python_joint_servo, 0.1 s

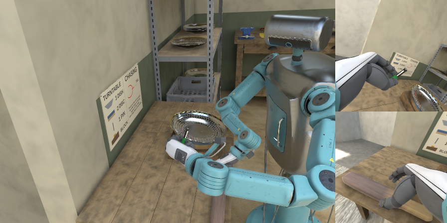R joints 64 -10 -93 90 9 -87 124, 420 195 60, 12 45 -88, 97 -25 0, 66, tips 15 6 124, 24 87 125, 6 87 125. L joints 60 60 -34 78 140 -62 -1, 562 284 340, -17 -93 -31, -95 24 -20, 6, tips 14 -33 124, 24 -54 125, 8 -55 125. Torso joints 243. Base. Camera 590 1011 811, 2 -90 -44, -100 1 -6
right.servo_j([1.111, -0.177, -1.625, 1.569, 0.158, -1.519, 2.156])
right.gripper.move(0.066)
right.move_thumb(0.015, 0.006, 0.124)
right.move_index(0.024, 0.087, 0.125)
right.move_middle(0.006, 0.087, 0.125)
left.servo_j([1.043, 1.044, -0.588, 1.354, 2.449, -1.088, -0.011])
left.gripper.move(0.006)
left.move_thumb(0.014, -0.033, 0.124)
left.move_index(0.024, -0.054, 0.125)
left.move_middle(0.008, -0.055, 0.125)
torso.move(0.243)
base.move(0.000, 0.000, 0.000)

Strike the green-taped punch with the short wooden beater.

right.servo_j([1.040, -0.174, -1.615, 1.521, 0.090, -1.473, 2.130])
right.gripper.move(0.067)
right.move_index(0.024, 0.088, 0.125)
right.move_middle(0.006, 0.088, 0.125)
left.servo_j([1.043, 1.042, -0.589, 1.351, 2.448, -1.089, -0.012])
left.gripper.move(0.000)
left.move_thumb(0.015, -0.056, 0.115)
left.move_index(0.022, -0.044, 0.121)
left.move_middle(0.006, -0.043, 0.118)
